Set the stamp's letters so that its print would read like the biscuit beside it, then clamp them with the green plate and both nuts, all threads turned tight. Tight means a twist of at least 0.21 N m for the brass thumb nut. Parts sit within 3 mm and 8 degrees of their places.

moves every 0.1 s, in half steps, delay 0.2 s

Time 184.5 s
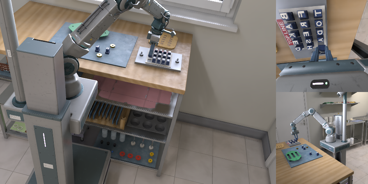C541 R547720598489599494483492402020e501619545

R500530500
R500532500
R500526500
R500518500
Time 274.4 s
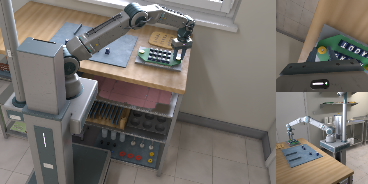C541 R589728603500600501409500459038e517646558

R500500500500388500500
R498500499500388500500
R500500500500388500500
R499500502500412500500
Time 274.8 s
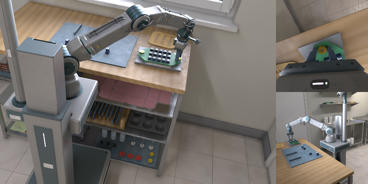C541 R589728603500600500464500407038e519646554

R500500500500454500500
R500498500500486500500
hold
R500500500500500500463
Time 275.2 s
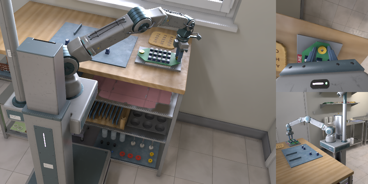C541 R589728603500600500513500401038e520647552

hold
hold
hold
R499500502500524500500
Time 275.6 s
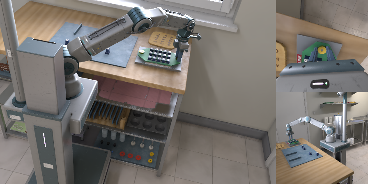C541 R589728603500600500514500401028e521647552

R500500500500566500500
R500500500500598500500
R500500500500610500500
R500500500501612498500
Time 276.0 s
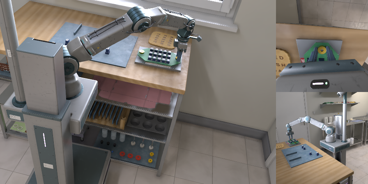C541 R589728603500600500485500401028e520647553

R500500500500612500500
R500500500500612500500
R500500500500612500500
R500500500498612499500
